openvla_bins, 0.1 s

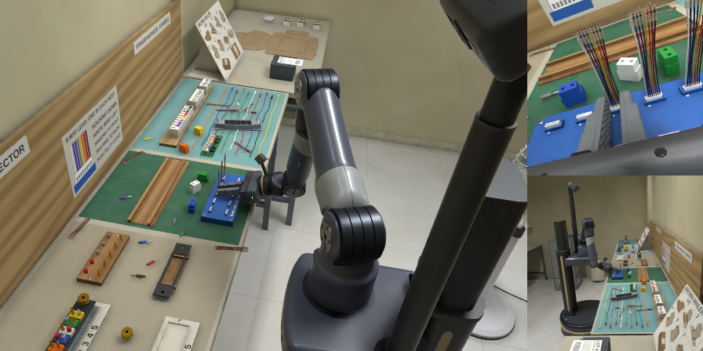R -126 44 1423, -96 9 26, 17 -55 82, 13. Base. Camera 922, 8 -81 -59

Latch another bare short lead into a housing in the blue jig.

128 128 128 128 128 128 54 128 128 128
